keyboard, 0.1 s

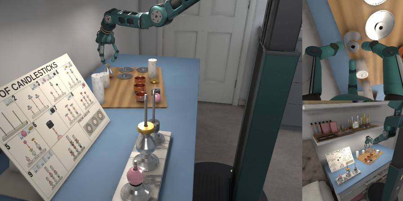R -235 416 1317, 0 100 0, 72 0 -69, 45, tips 0 -31 153, 26 15 152, -27 15 152. Base. Camera 1285, 0 45 89, 100 -1 0

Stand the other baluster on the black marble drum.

> f9 x6 thumb 0 2 0 index -3 -1 -1 middle 2 -1 -1
